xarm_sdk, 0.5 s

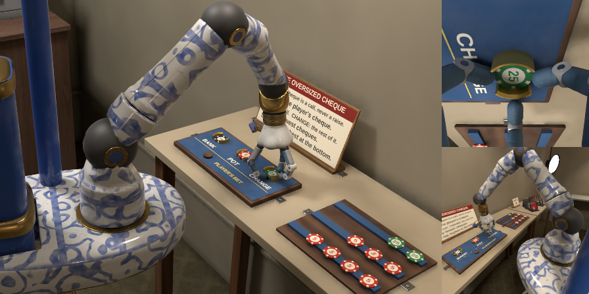R 505 132 17, 6 -19 -98, 98 -20 9, 40, tips 0 -31 132, 23 14 132, -22 12 132. Base. Camera -102 -1145 912, 29 82 -50, 95 -30 5
arm.set_servo_cartesian([505.2, 131.6, 17.2, 174.6, 9.9, 77.6])
arm.set_gripper_position(237)
arm.move_thumb(0.0, -31.4, 132.5)
arm.move_index(22.9, 14.3, 132.4)
arm.move_middle(-21.9, 12.5, 131.6)
base.move(0.0, 0.0, 0.0)

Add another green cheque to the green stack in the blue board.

arm.set_servo_cartesian([505.2, 131.6, 17.0, 174.6, 9.9, 77.6])
arm.set_gripper_position(293)
arm.move_thumb(0.0, -37.3, 138.0)
arm.move_index(26.6, 16.3, 132.4)
arm.move_middle(-24.9, 14.5, 131.6)
base.move(0.0, 0.1, 0.0)
